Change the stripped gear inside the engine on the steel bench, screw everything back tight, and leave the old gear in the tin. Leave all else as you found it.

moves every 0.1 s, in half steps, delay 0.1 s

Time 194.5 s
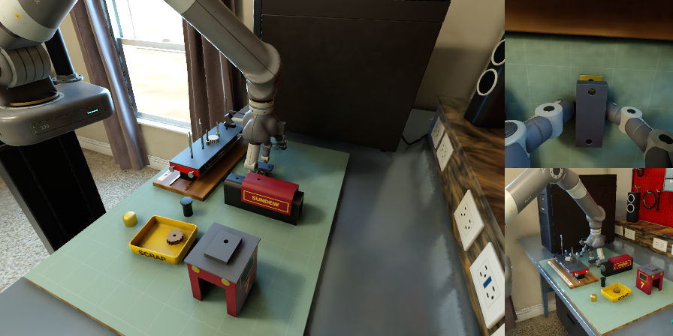C533 R508603410501600502541498591028t500472676i530621660m500523678r470624657e427476409

Rt500518493i500497502m500474488r500493506
Rt500524490i500494505m500466483r500493506
Ri500493506r500492506
Rt500524490i500495504m500467483r500492506
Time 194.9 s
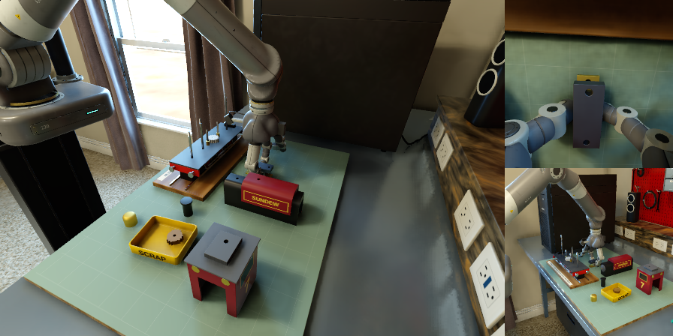C533 R508603411501600502541498591020t500475675i530616665m500518676r470619662e427476409

Ri500495503r500492506
R500494502i500496503r500492505
R500482502i500496502r500492505
R498464500500504500500t500523491i500495503r500492505
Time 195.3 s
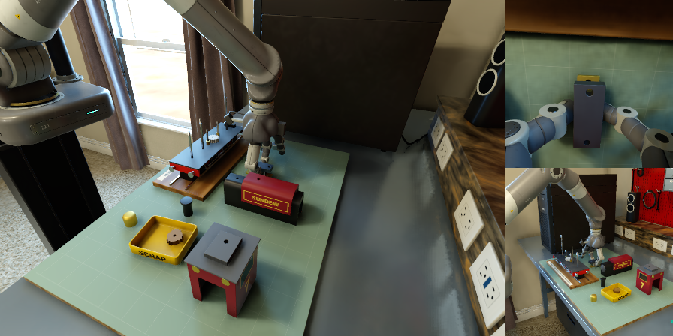C533 R508603411501600502540498591019t500476674i530610669m500518676r470610669e427476409

R492448502500510500500i500497502r500492505
R478434510500526500500i500495503r500494503
R460422520500548500500
R448416531500564500500i500499501
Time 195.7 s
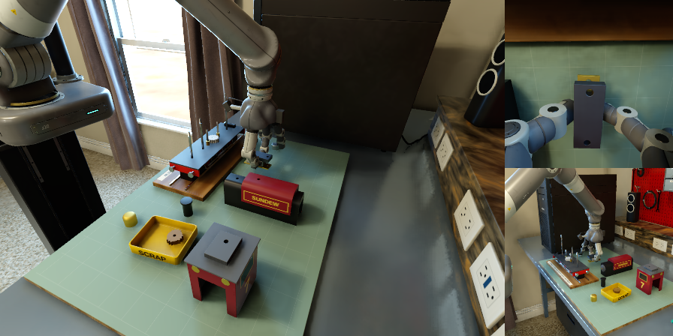C533 R506593412501600502550497587019t500476675i530605672m500518676r470600674e422470411

R440418533500572500500i500499500r500497501
R438420535502576500500
R438422535502578500500i500502499r500496501
R436430535500580502500i500498501
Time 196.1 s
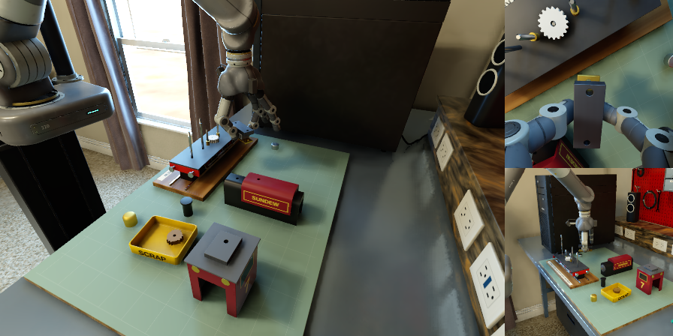C533 R492573420504600502591496542019t500476675i530602673m500518676r470597675e402452422

R434444537500584502500
R434462539500584500500i500500499
R438492535500576500500i500500499
R452522529500560502500i500498501
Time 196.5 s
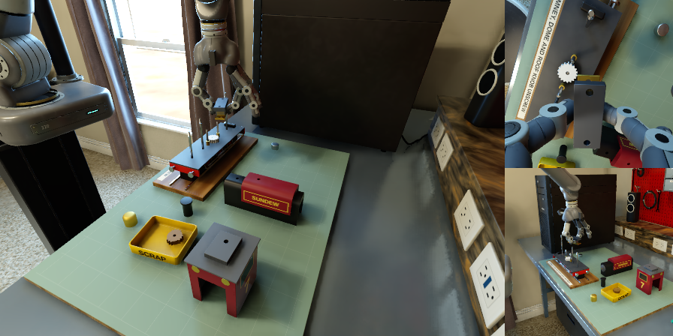C533 R477563429505600499598495480019t500476675i530601674m500518676r470594676e387444429

R476538514500532502500i500495503
R494536504i500494503
R500520498i500497501
R500504498502500500500
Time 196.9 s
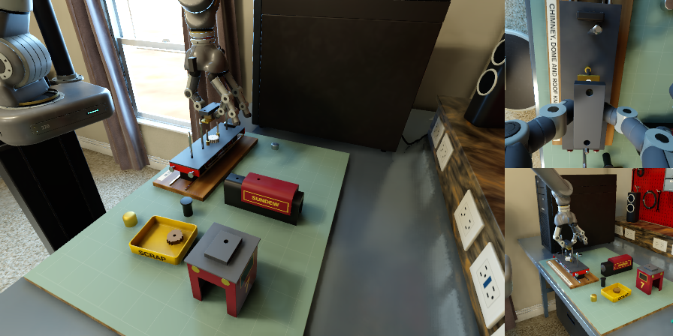C533 R473571431504600498591496460019t500476675i530597676m500518676r470594676e389445430

R500496500i500499500
hold
R500498500
R500506498502502500500
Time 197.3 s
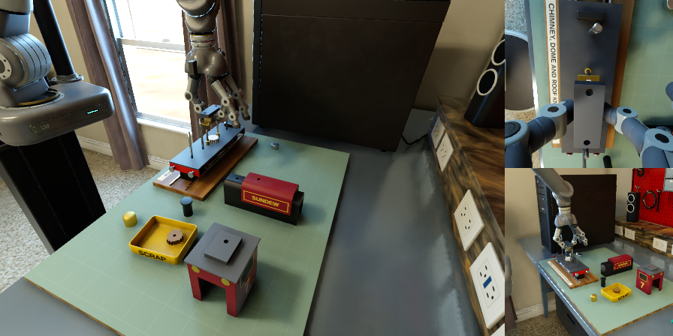C533 R473571431504600499591496460019t500476675i530595676m500518676r470594676e389445430

R500514498
R500514498502500498500
R500510500
R500506500
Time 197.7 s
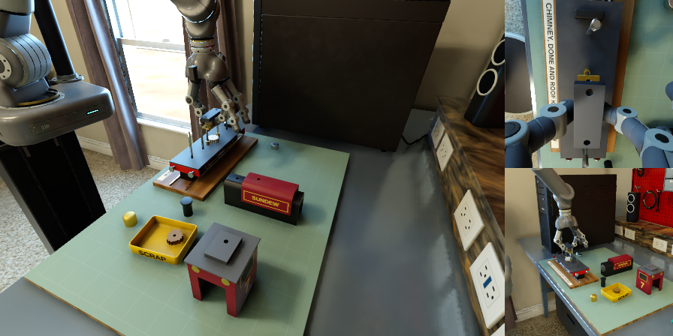C533 R473574431505600500591496459019t500476675i530595676m500518676r470594676e390446429

hold
R500500500
R498498502
R496498502
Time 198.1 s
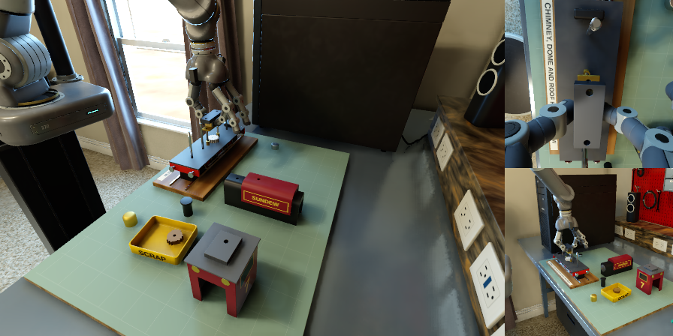C533 R473575431505600500591496459019t500476675i530595676m500518676r470594676e391446429

hold
R498500498
hold
R500500498
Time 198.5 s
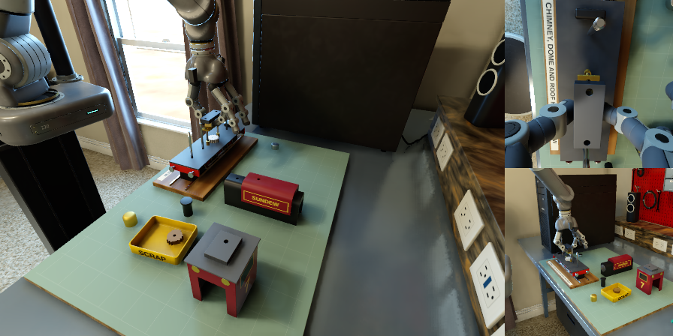C533 R473575431505600500591496459019t500476675i530595676m500519676r470594676e391446429

hold
hold
R500512500
R500526500
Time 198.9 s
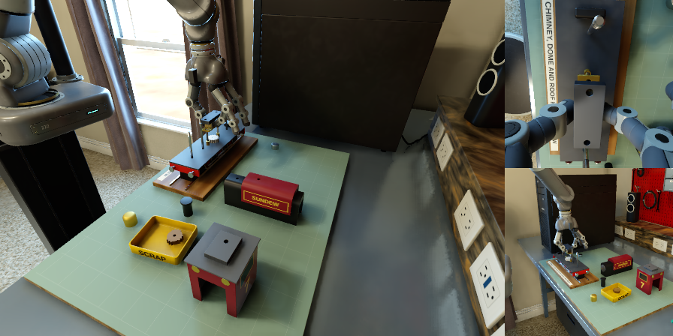C533 R473575431505600500591496459019t500476675i530595676m500518676r470594676e391446429

R500526500
R500514500
R500504500
hold
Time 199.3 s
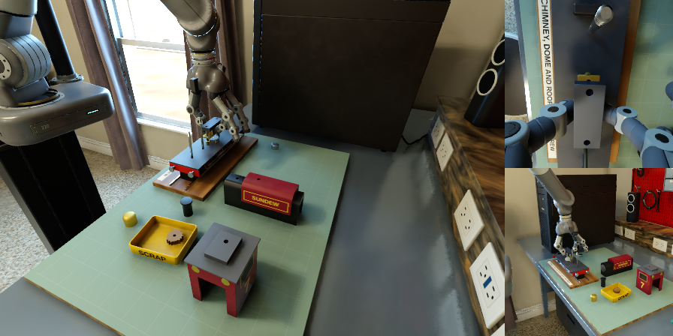C533 R473581431505600500591496459019t500476675i530595676m500518676r470594676e394447429

hold
hold
R498504502
R500510502498500502500
R500512500496500502500e512506514
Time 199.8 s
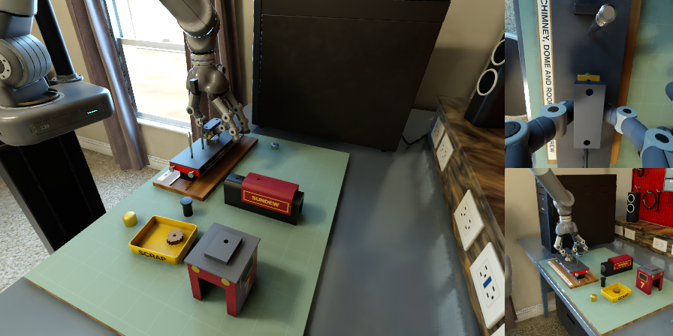C533 R473582431505600500591496459019t500476675i530595676m500519676r470594676e395448429

R500510500
hold
R500500500
hold
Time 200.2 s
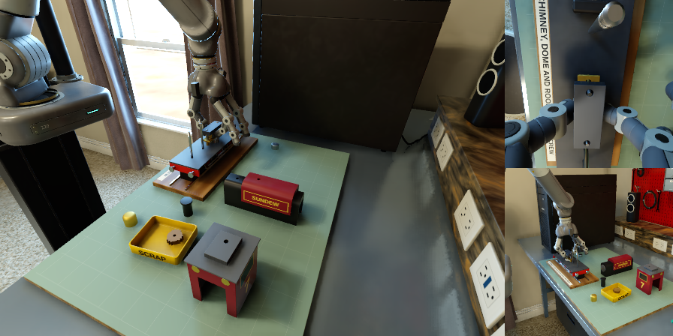C533 R473584431504600498591496459019t500476675i530595676m500519676r470594676e397448431

hold
R500500500t500518493m500474488
Rt500506498m500491497
Rt500499500m500501500
Rt500498500m500502500
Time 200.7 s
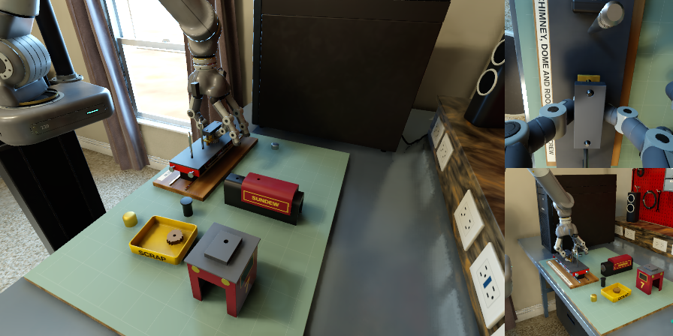C533 R473584431504600498591496459021t500476675i530595676m500520677r470594676e397448431

Rt500497500m500502500
Rt500496500m500503500
Rt500490500i500514492m500511500r500514493
Rt500492501i500517491m500510501r500517491
Rt500495501i500517490m500508501r500521488
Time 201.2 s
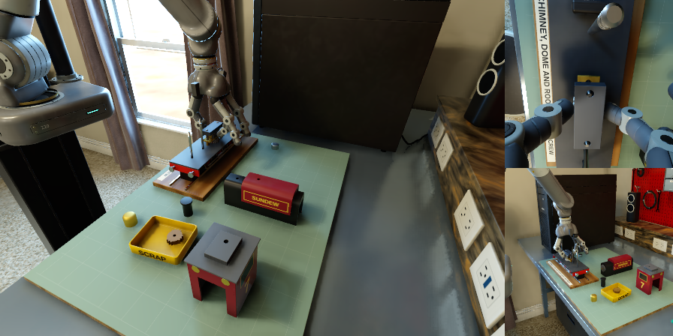C533 R473584431504600498591496459035t500469675i530601673m500527677r470601673e397449431

Ri500515490r500515490
R498498500t500499500i500513490r500512491
R498486500i500510492r500508493
R500474500i500506495m500501500r500506495
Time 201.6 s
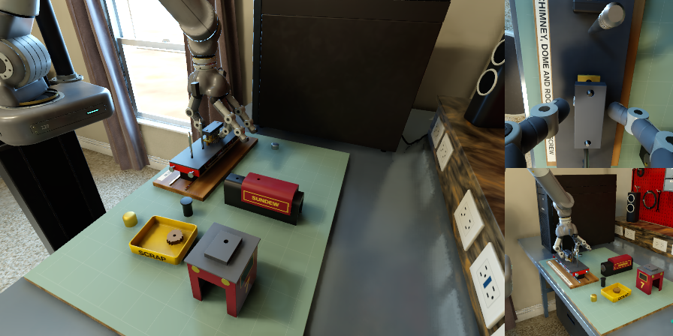C533 R473583431504600498591496459044t500465676i530620661m500532678r470620661e396448431

R500468500
R500468500
R500478500
hold
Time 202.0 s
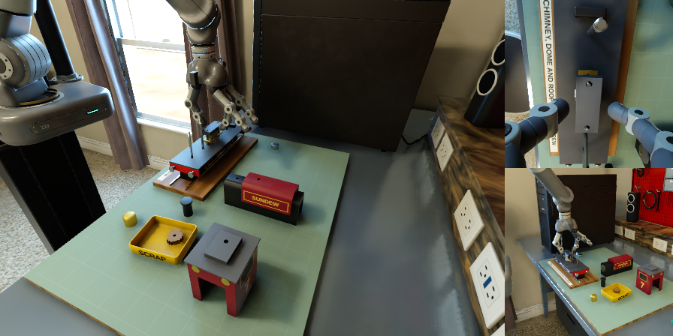C533 R473576431504600498591496459045t500465676i530624657m500533678r470625657e393446431

hold
hold
hold
Rt500492503i500496503m500508502r500495504
Rt500474506i500485511m500527505r500485512
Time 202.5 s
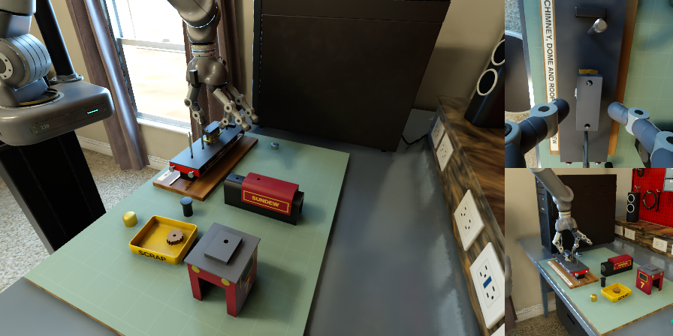C533 R473576431504600498591496459045t500465676i530624657m500533678r470625657e392446431

Rt500454503i500474517m500540503r500474517
Rt500451498i500473517m500548498r500472517
Rt500466496i500479511r500479511
Rm500519496
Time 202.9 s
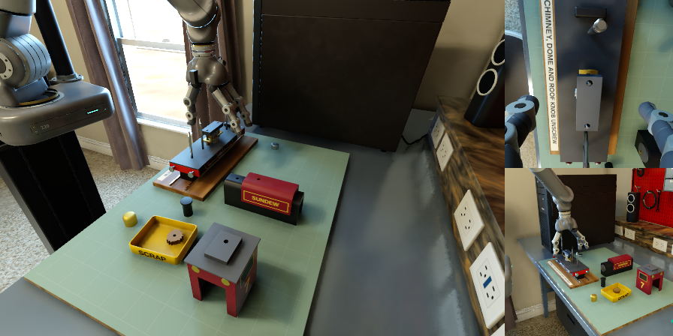C533 R473576431504600498591496459145t500416679i530596676m500584680r470595676e392446431

Rt500490496i500495502
Rm500502499
R500498500t500501498i500495500m500497499r500495500
R500488500t500511499i500488500m500488499r500487500
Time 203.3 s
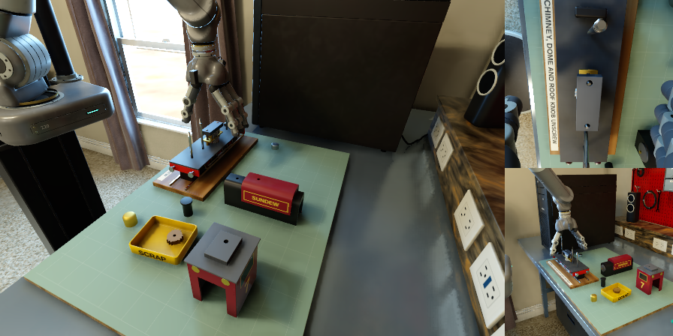C533 R473576431504600498591496459152t500408676i530591678m500590678r470591678e392446431

R500474498t500512500i500488500
R504456492500494500500t500511500i500489500m500489500r500489500
R512442482500486500500t500508500i500489500m500488500r500489500
R528438458500466500500t500506500i500489500m500488500r500489500
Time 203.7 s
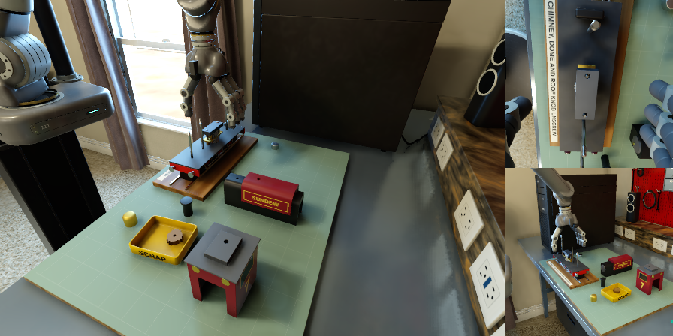C533 R474569430504600498592496462131t500421676i530576678m500576678r470576678e389445430

R543444434500446502500t500506500i500489500m500488500r500489500
R553472417500436504500t500506500i500489500m500488500r500489500
R557498413500432504500t500507499i500489500m500488500r500489500
R557512411500430502500t500508499i500489500m500488500r500489500
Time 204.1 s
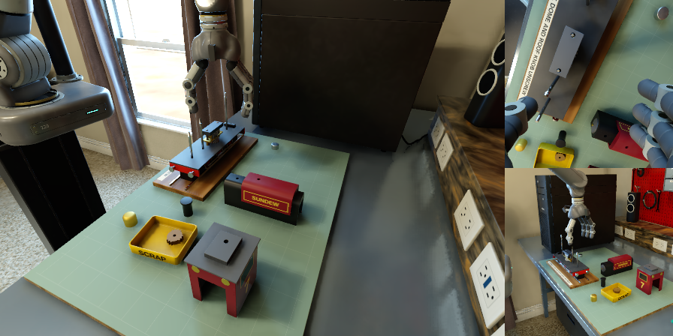C533 R485560412502600500600498510106t500429676i530560678m500559678r470560678e395448423

R557516409500428500500t500509499i500489500m500489500r500489500
R557516407498428500500t500510500i500495500m500495500r500495500
R559518407498428500500t500510500i500495500m500496500r500495500
R559518409498426500500t500511500i500496500r500496500
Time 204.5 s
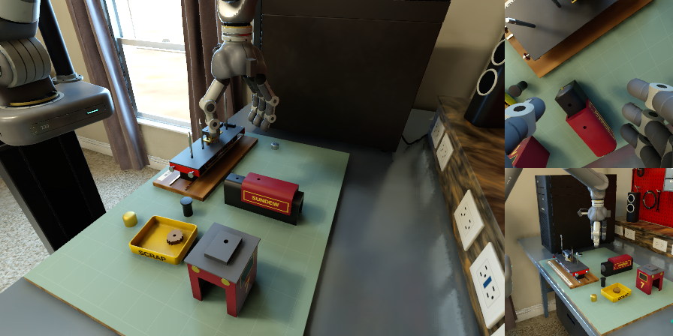C533 R496563395501600501583499555089t500438676i530552678m500550678r470552678e404454415

R557522411498428500500t500505500i500500499m500499500r500500499
R547538423498440500500t500504500i500496500m500496500r500496500
R535554442498454500500t500502500i500499500m500499500r500499500
R520552470498474498500t500505500i500497500m500498500r500497500
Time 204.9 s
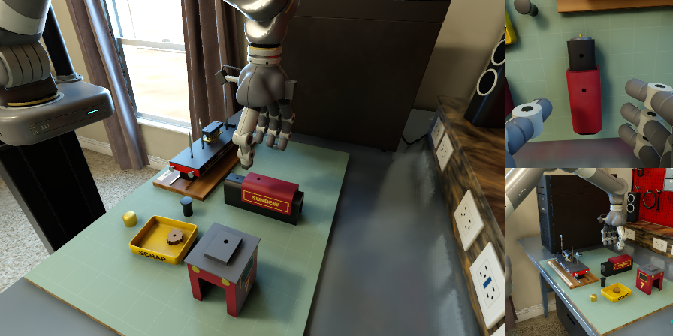C533 R507570376499600501547500588079t500445676i530549678m500547678r470549678e416467402

R506538492t500514499i500493500m500494500r500493500
R500518502t500502500i500499500m500501500r500499500
Rt500501500i500502500r500502500
Rt500497500
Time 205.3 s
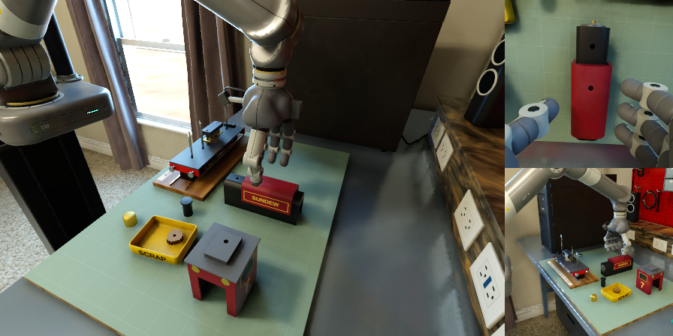C533 R509577374500600500540500591070t500452676i530545678m500545678r470545678e420472399

hold
R498502500
R500518500t500499500
R500536500
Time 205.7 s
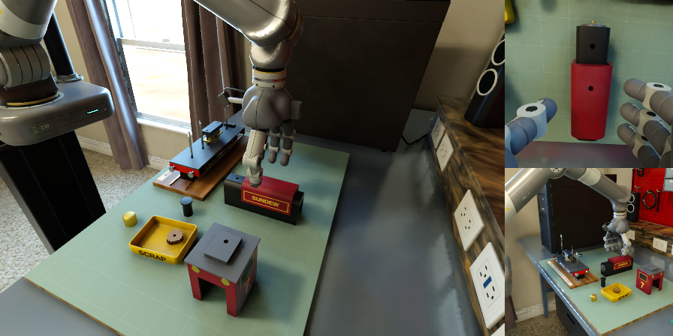C533 R509578374500600500540500591074t500450676i530548678m500548678r470548678e420472399

R500552502
R500562502
R500566500
R500564500
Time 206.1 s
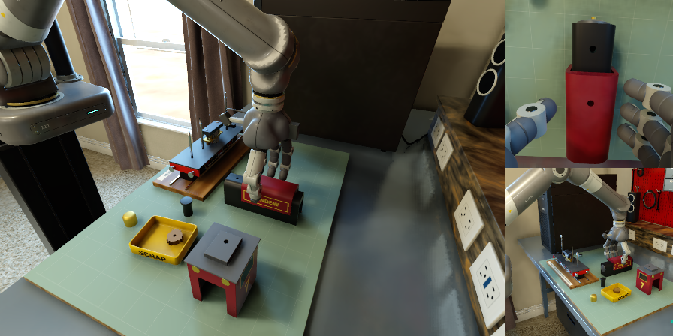C533 R509590374500600500541500591074t500450676i530548678m500548678r470548678e423476398

R500550500
R500534500
R500524500
R500520500
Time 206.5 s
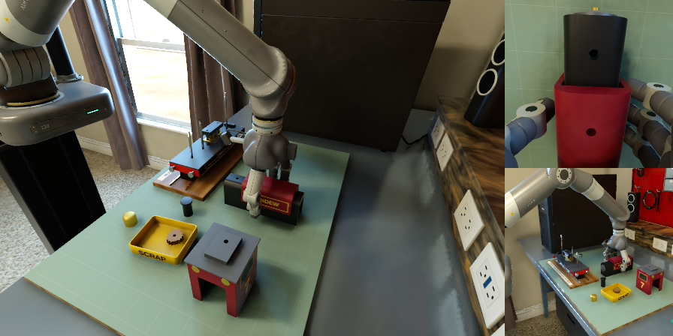C533 R509601374500600500541500591074t500450676i530548678m500548678r470548678e426481396

R500510500
hold
hold
hold
Rt500503500i500497500m500497500r500497500
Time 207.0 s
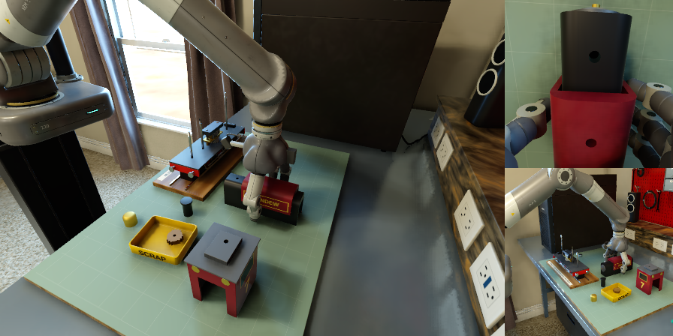C533 R509602374500600500541500591074t500450676i530548678m500548678r470548678e427482396

Rt500512500i500488500m500488500r500488500
hold
Rt500512500i500488500m500488500r500488500
Rt500502500i500499500m500499500r500499500
Rt500510498i500495499m500495499r500495499
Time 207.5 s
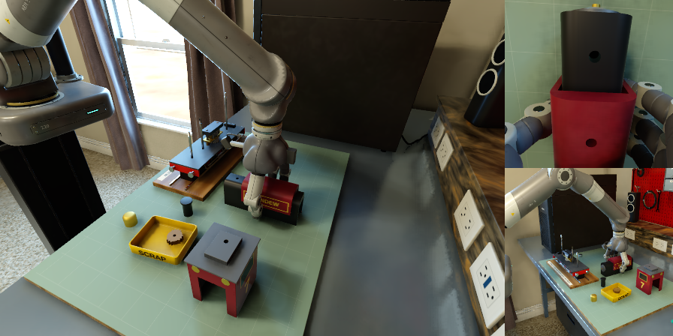C533 R509602374500600500541500591051t500461676i530536678m500535678r470536678e427482396

Rt500505500i500495500m500495500r500495500
Rt500501500i500495500m500495500r500495500
Rt500504500i500499500m500498500r500499500
Rt500515496i500495498m500495498r500495498
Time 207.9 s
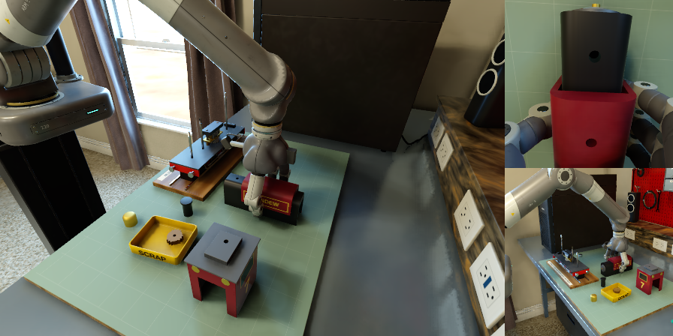C533 R509602374500600500541500591047t500463676i530533678m500533678r470533678e427482396

R500502500t500525492i500491497m500490497r500491497
Rt500525492i500489497m500488497r500489497
R500498500i500487497m500487497r500487497
R500490500t500521494
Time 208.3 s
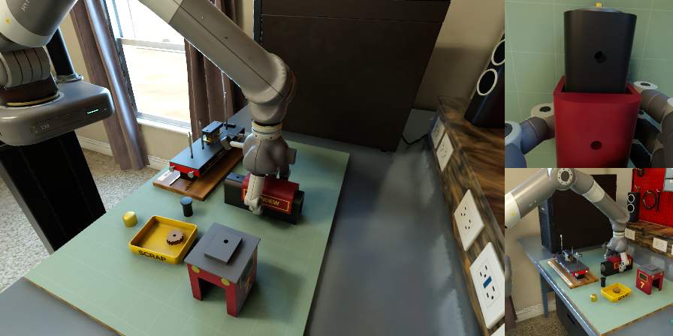C533 R509602374500600500541500591042t500467675i530533677m500533678r470533677e427482396

R498476500500498500500t500520494
R494460504500494500500i500488497r500488497
R490448512500490500500t500519495i500489498r500488498
R476440528500474500500m500488498r500489498
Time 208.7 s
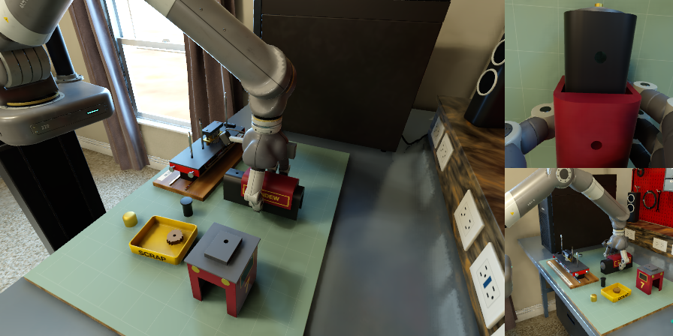C533 R508598374500600500539500592042t500467675i530533677m500533678r470533677e425479396

R460434544502458500500
R453434555502450500500
R449438559502444502500t500517495m500489497
R447442561502442502500t500516496i500490498r500490498
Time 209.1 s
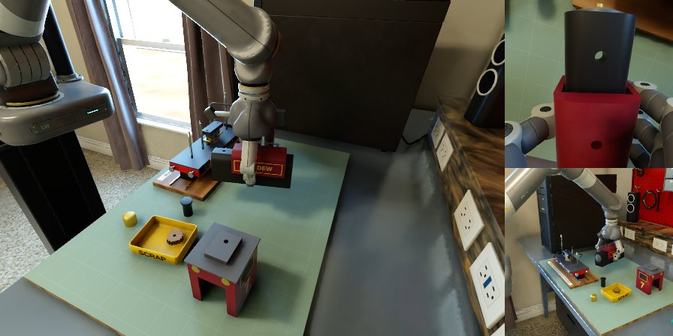C533 R501584383501600501511499599043t500467675i530533678m500533678r470533678e415467399

R447442561502442502500t500515496m500490497
R447440559502442502500i500491498
R447442561502442502500r500491498
R447444563502442502500t500515496
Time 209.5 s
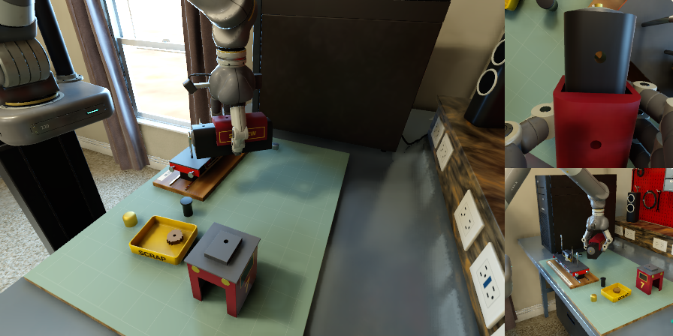C533 R489571397500600502467499594043t500467675i530533678m500533678r470533678e402455403

R447444563502440502500
R445450565502438504500
R443460567502438504500
R449488561502444504500
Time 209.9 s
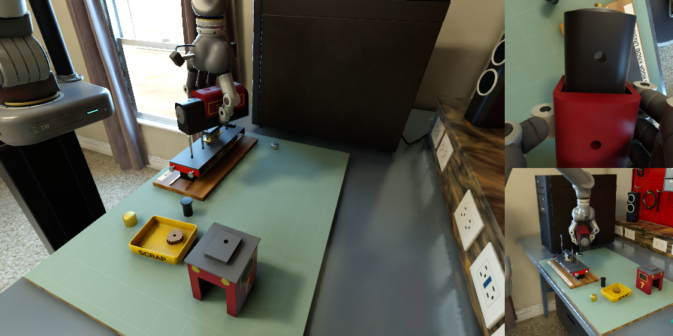C533 R477559411498600502428498569043t500467675i530533678m500533678r470533678e389447410

R457518548502452502500
R476546528502472502500e506502506
R492558510
R500554502
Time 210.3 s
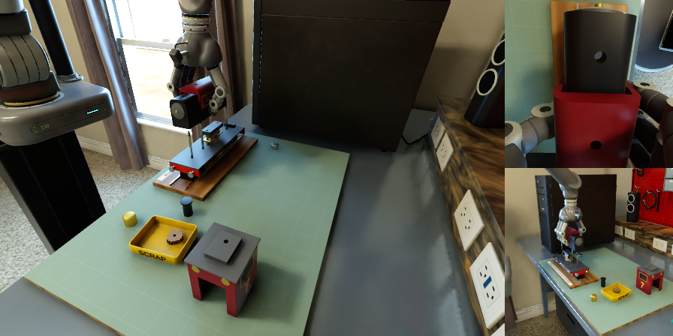C533 R468562421497600501409496541043t500467675i530533678m500533678r470533678e385445414

R500542498
R500522500500500500500
R500506500
hold
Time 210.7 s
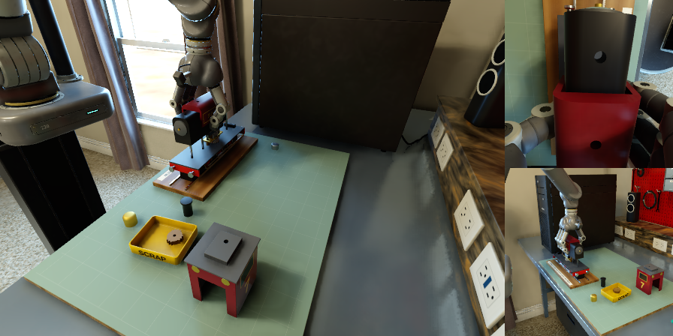C533 R468572421496600502409496541043t500467675i530533678m500533678r470533678e390447411

hold
R500504500
R502510500
R502514500
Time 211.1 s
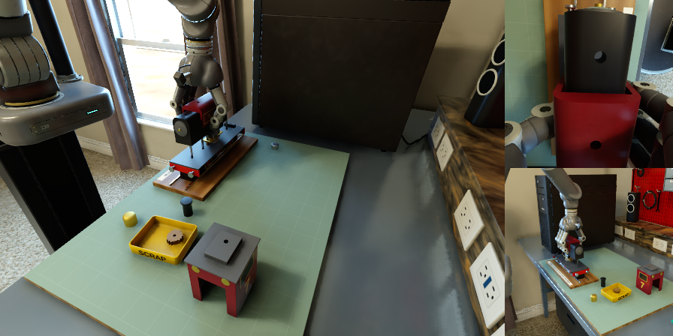C533 R468573421496600502409496541043t500467675i530533678m500533678r470533678e390447411

R500512500
R500508500
hold
R500500500
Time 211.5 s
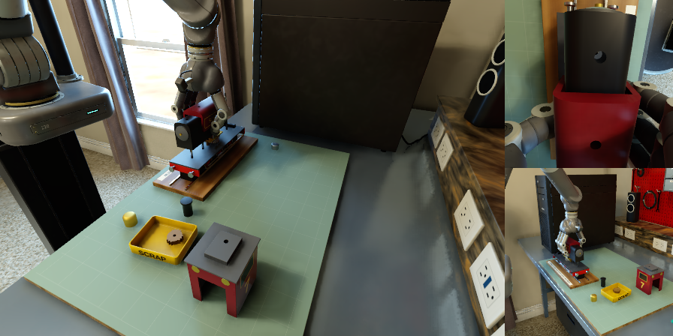C533 R469575421496600502409496541043t500467675i530533678m500533678r470533678e392448410

hold
hold
R498500500
hold
R500498498
